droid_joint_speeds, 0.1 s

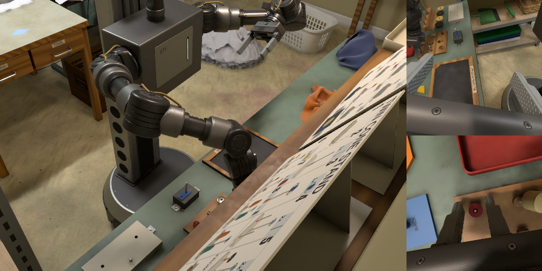R joints 111 30 -126 85 -55 1 -31, 680 -307 34, 38 -3 -92, -7 -100 0, 30. L joints 86 43 -39 125 -65 32 -104, 397 89 308, -9 -87 -48, -89 29 -36, 110. Torso joints 581. Base. Camera 913 -952 980, -41 61 -68, 81 58 4

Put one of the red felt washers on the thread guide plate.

[0.00, 0.00, 0.00, 0.00, 0.00, 0.00, 0.00, 0.86, 0.00, 0.00, 0.00, 0.00, 0.00, 0.00, 0.00, 0.00, 0.000, 0.000, 0.000, 0.00]
